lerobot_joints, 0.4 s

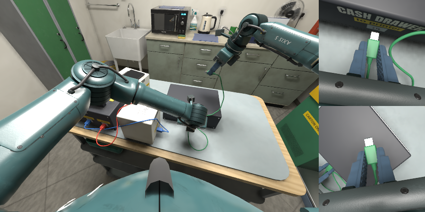R joints 95 41 -86 67 -82 77 -21, 626 -244 254, 26 27 -93, 73 -68 1, 17. L joints 90 -11 -116 82 -120 62 94, 465 -142 66, 49 -12 -86, -24 -97 0, 17. Torso joints 479. Base. Head 0 45. Camera 111 0 540, 71 0 -71, 0 -100 0
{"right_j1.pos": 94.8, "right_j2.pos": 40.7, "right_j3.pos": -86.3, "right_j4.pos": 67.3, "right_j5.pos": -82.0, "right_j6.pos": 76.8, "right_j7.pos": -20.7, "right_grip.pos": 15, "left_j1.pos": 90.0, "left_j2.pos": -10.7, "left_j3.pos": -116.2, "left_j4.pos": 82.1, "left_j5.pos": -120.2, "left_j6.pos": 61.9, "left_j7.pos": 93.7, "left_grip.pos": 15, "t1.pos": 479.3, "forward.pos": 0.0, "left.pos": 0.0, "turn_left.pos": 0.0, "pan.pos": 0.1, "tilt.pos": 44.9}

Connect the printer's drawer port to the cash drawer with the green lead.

{"right_j1.pos": 94.8, "right_j2.pos": 40.7, "right_j3.pos": -86.3, "right_j4.pos": 67.3, "right_j5.pos": -81.9, "right_j6.pos": 76.9, "right_j7.pos": -20.7, "right_grip.pos": 8, "left_j1.pos": 88.8, "left_j2.pos": -11.2, "left_j3.pos": -116.8, "left_j4.pos": 80.1, "left_j5.pos": -121.0, "left_j6.pos": 60.9, "left_j7.pos": 93.1, "left_grip.pos": 8, "t1.pos": 479.3, "forward.pos": -0.1, "left.pos": -0.1, "turn_left.pos": 0.0, "pan.pos": 0.1, "tilt.pos": 44.9}
